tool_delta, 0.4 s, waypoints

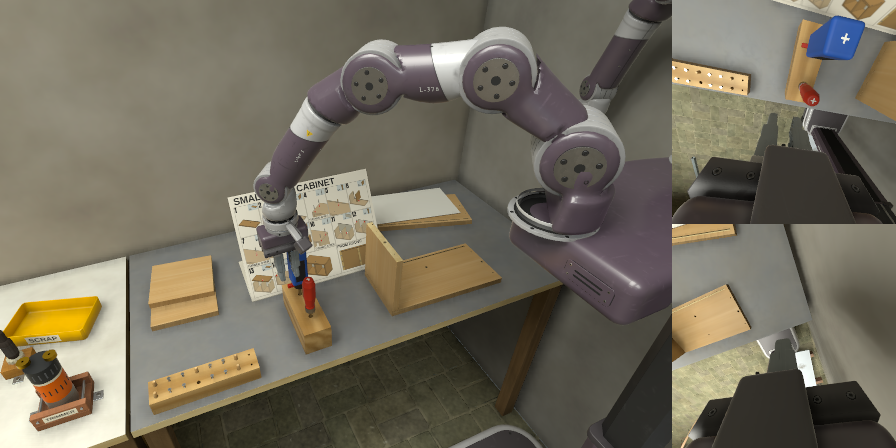R 620 541 1018, -3 100 1, 98 3 19, 0. L -112 600 685, 2 100 4, 92 -4 39, 20. Base. Camera 1659, -1 57 82, 100 2 0

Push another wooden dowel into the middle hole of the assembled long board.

R493508493496497500500 L465444563504496500500 B500500500
